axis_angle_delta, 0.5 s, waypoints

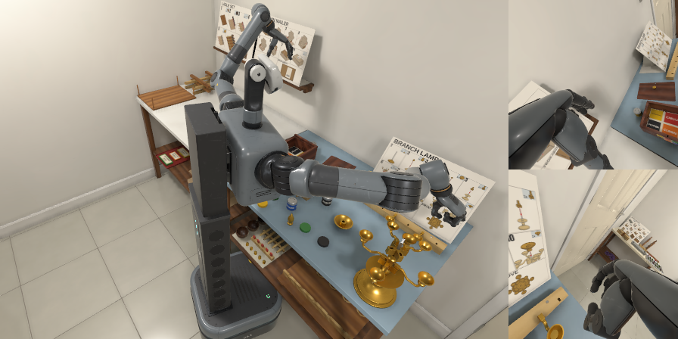R 668 -386 190, 3 1 -100, 56 -83 1, 7, tips 17 30 107, 25 63 109, 6 43 75, -13 40 67. L 400 549 496, 1 0 -100, -98 20 -1, 96, tips 17 13 122, 29 -106 123, 6 -107 125, -18 -107 121. Base. Camera -265 -772 966, 31 71 -63, 93 -36 5

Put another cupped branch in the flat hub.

right position: 1.0 4.5 -12.0; rotation: -0.01 -0.02 -1.00 28.5; thumb: 0.0 0.0 0.0; index: 0.0 0.0 0.0; middle: 0.0 0.1 -0.1; ring: 0.0 0.0 0.0
left position: 0.0 0.0 0.0; rotation: -0.34 0.94 -0.01 0.2; thumb: 0.0 0.0 0.0
base: 0.0 0.0 0.0
